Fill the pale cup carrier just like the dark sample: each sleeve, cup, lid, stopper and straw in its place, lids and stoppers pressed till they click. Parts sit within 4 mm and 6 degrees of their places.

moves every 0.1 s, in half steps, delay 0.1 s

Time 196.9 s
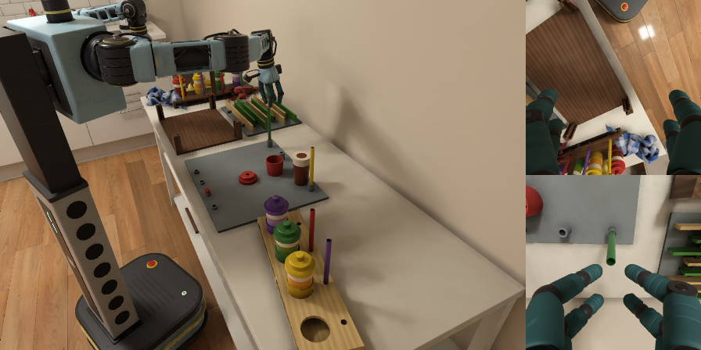C534 R501627565513599506456500590022t519481631i519520631m481519631r481481631e476562487 L380603597500600505400500506112t519566631i519434631m481434631r481566631e304560602

hold
hold
R497520494
R497540494
R499552494
R500548496
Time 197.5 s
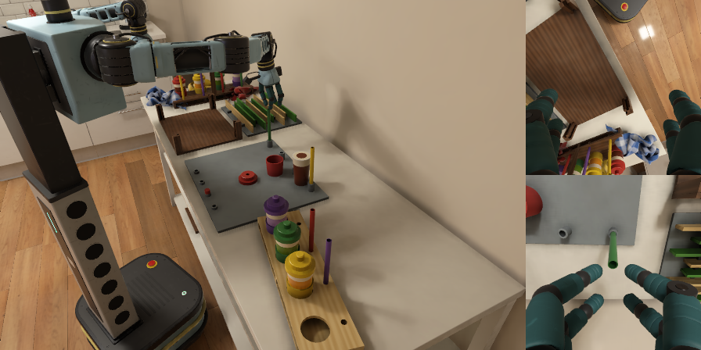C534 R501631564513599506456500590022t519481631i519520631m481519631r481481631e475565487 L380603597500600505400500506112t519566631i519434631m481434631r481566631e304560602

R500532496
R498516498
hold
Rt500505500i500495500m500495500r500505500
hold
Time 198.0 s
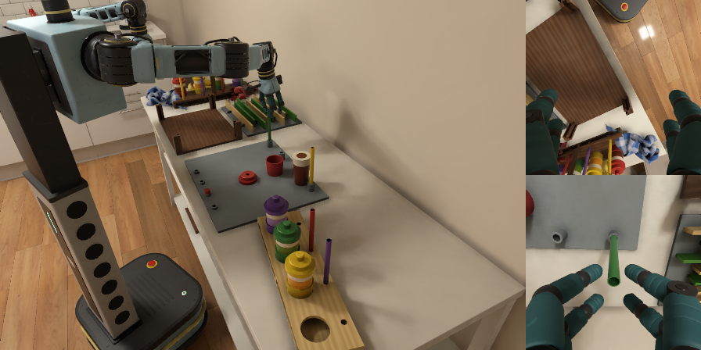C534 R501637564513599506456500590022t519481631i519520631m481519631r481481631e475567488 L380603597500600505400500506112t519566631i519434631m481434631r481566631e304560602

Rt500505500
Rt500505500i500495500m500495500r500505500
Rt500505500i500495500m500495500r500505500
Rt500505500i500495500
Rt499500500i500501500m500495500r500505500
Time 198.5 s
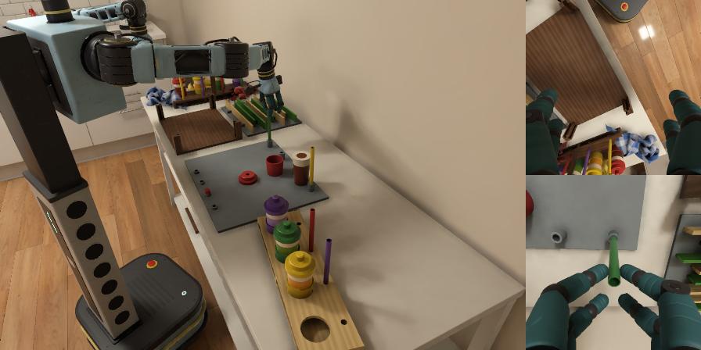C534 R501637564513599506456500590009t519488632i519514631m481512631r481488631e475567488 L380603598500600505400500506112t519566631i519434631m481434631r481566631e304560602

Ri500500499m500495500r500505500
Rm500495500r500505500
Rt500502499i500498499m500497500r500503500
R498496496t501506498i500493498m500496498r500504498
R498484496t501509497i500488496m500491495r500508495
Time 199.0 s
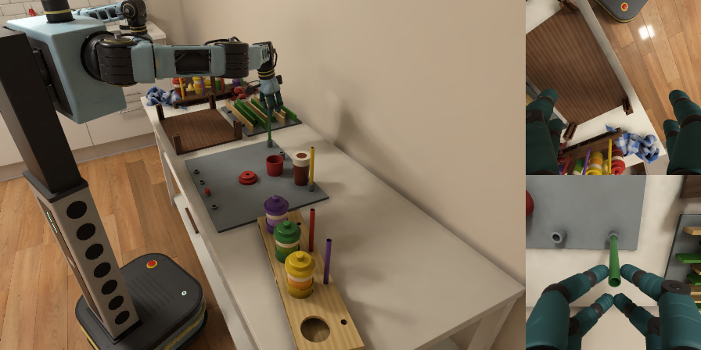C534 R501637564513599506456500590010t518488631i519515631m481507631r481493631e475567488 L380603598500600505400500506112t519566631i519434631m481434631r481566631e304560602

R500470496t500510496i500485494m500488493r500512493
R500460498m500489494r500511494
R500456498
R500454498
R500456498e500476502
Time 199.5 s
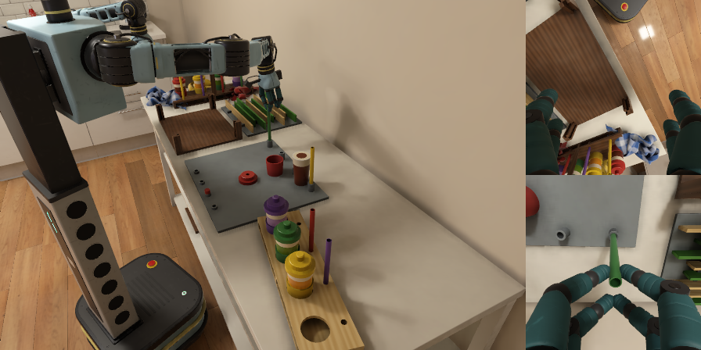C534 R501630564513599506456500590007t518490631i519513631m481505630r481494630e476564487 L380603597500600505400500506112t519566631i519434631m481434631r481566631e304560602

R498470496
hold
hold
R500498498
hold
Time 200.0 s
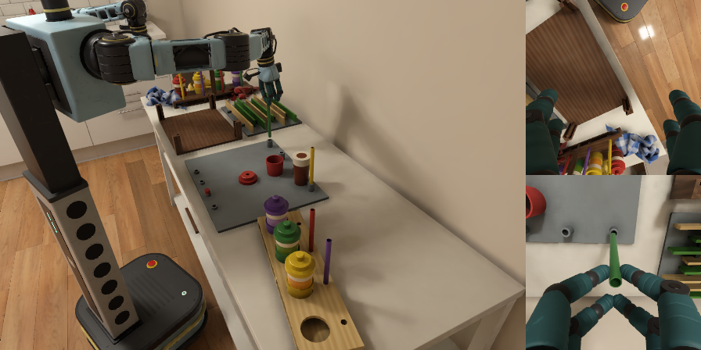C534 R501626564513599506456500590007t518490631i519513631m481505630r481494630e476561486 L380603597500600505400500506112t519566631i519434631m481434631r481566631e304559602

hold
R502494478
R505488453
R512482418
R518480394
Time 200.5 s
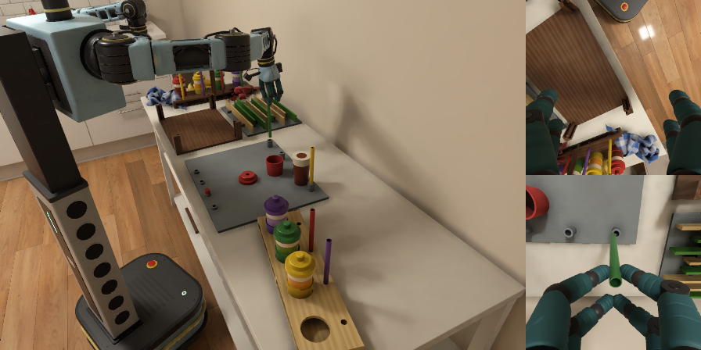C534 R501624560513599506456500590007t518490631i519513631m481505630r481494630e479561480 L380603598500600505400500506112t519566631i519434631m481434631r481566631e304559602

R520478375
R521478369500500502500
R521478367500500502500
R521478367
R521480365
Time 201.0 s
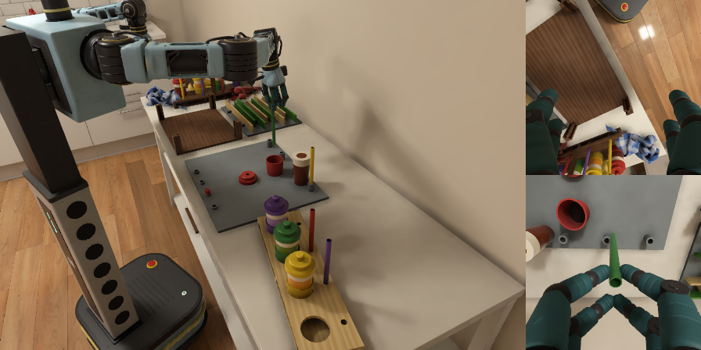C534 R506620535513599507456499590007t518490631i519513631m481505630r481494630e482559453 L380603597500600505400500506112t519566631i519434631m481434631r481566631e304559602

R523484363
R523486363
R523486365
R521486365500500502500
R521488365
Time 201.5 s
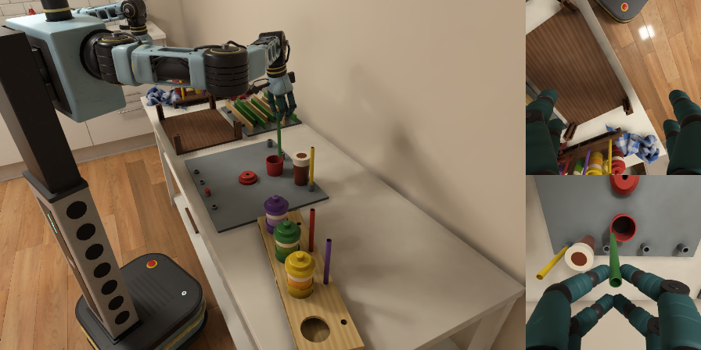C534 R511617507513599507456499590007t518490631i519513631m481505630r481494630e475558429 L380603597500600505400500506112t519566631i519434631m481434631r481566631e304559602

R521488365
R521486365
R521486365e440500424
R521488365e437504432 Le502506500
R521492365e440504440
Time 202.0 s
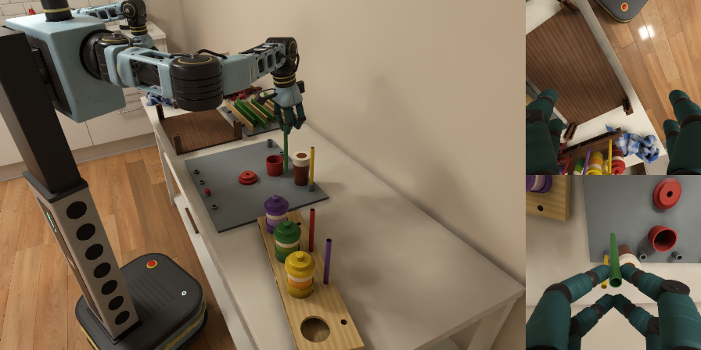C534 R515614478512599508456498590007t518490631i519513631m481505630r481494630e462557410 L380603597500600505400500506112t519566631i519434631m481434631r481566631e304560602

R521496365e441504448 Le504500500
R521500367e441506456
R519504371500500500500e450504463
R515516390
R511528410
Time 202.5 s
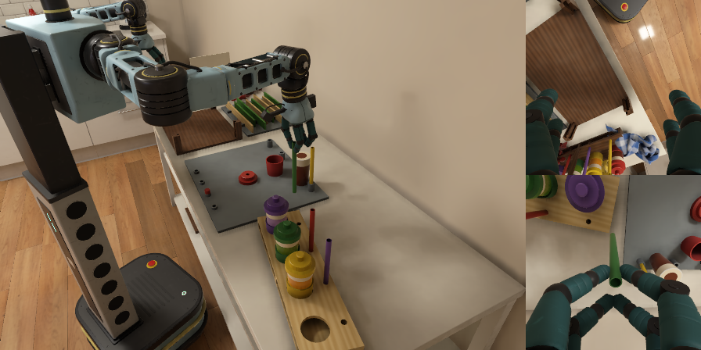C534 R520614451512599508456498590007t518490631i519513631m481505630r481494630e451558401 L380603597500600505400500506112t519566631i519434631m481434631r481566631e304559602

R508536437
R504536459
R502524480
hold
R498502498
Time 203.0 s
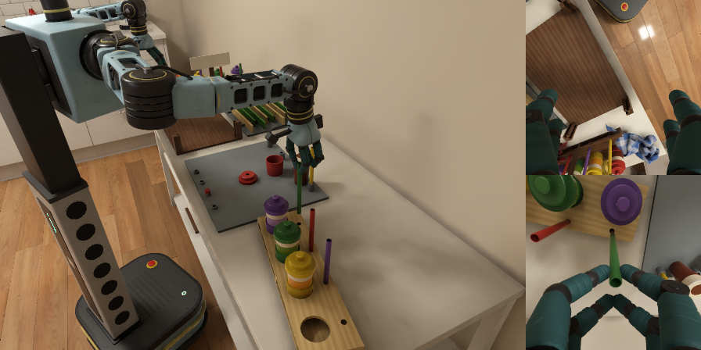C534 R522621440511599508456498590007t518490631i519513631m481505630r481494630e448558399 L380603597500600505400500506112t519566631i519434631m481434631r481566631e304559602

hold
hold
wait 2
R496498502
hold
R496498502
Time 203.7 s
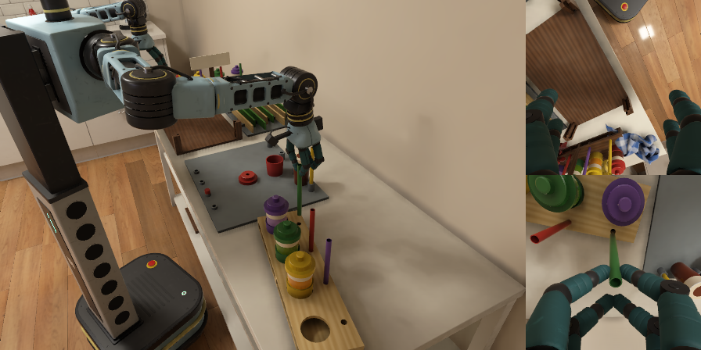C534 R522621440512599508456498590007t518490631i519513631m481505630r481494630e448558399 L380603597500600505400500506112t519566631i519434631m481434631r481566631e304559602

hold
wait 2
R496510500
R496524500
R496534500
R498538498
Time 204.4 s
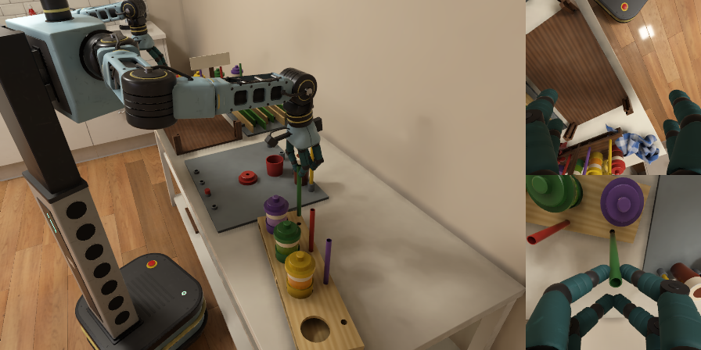C534 R522624440512599508456498590007t518490631i519513631m481505630r481494630e449558400 L380603597500600505400500506112t519566631i519434631m481434631r481566631e304559602

R498532498
R498528498
R498522500
R496520500
R496512500
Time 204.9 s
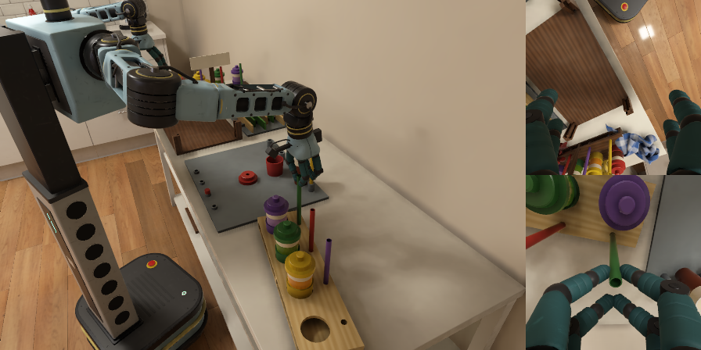C534 R522630440512599508456498590007t518490631i519513631m481505630r481494630e450558400 L380603597500600505400500506112t519566631i519434631m481434631r481566631e304559602

hold
hold
hold
R498510498
R498522498
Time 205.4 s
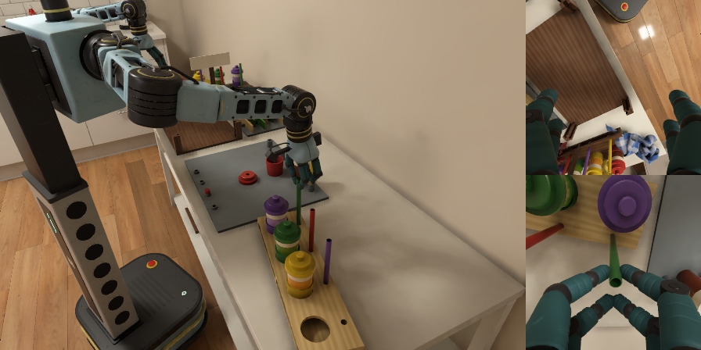C534 R521632440512599508456498590007t518490631i519513631m481505630r481494630e450558400 L380603597500600505400500506112t519566631i519434631m481434631r481566631e304559602

R498528500
R498524500t500506498i500489496m500492497r500508497
R498516500t500502499i500496499m500497499r500503499
Rt500499500i500501500m500501500r500499500
Rt500497500i500503500m500503500r500497500
